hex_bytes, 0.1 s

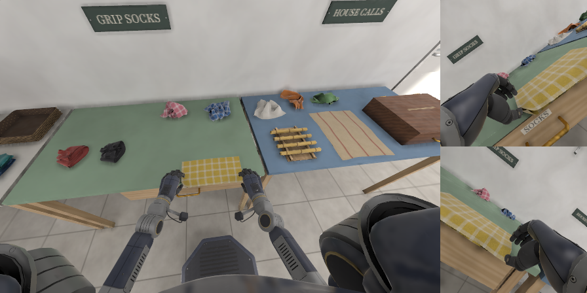R 108 661 310, -18 80 57, -15 -60 79, 32, tips 15 23 124, 21 70 126, 4 71 125, -12 71 121, -28 73 109. L -184 654 300, 12 81 57, -9 58 -81, 32, tips 15 -23 125, 21 -70 125, 4 -70 125, -12 -71 122, -28 -73 109. Base. Camera 1492, 0 79 62, 100 0 0

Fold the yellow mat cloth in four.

7ED7BE7E97878397ACA198008008008008008008008008008008008008008008008057BF79177B81184996C800800800800800800800800800800800800800800800800800800
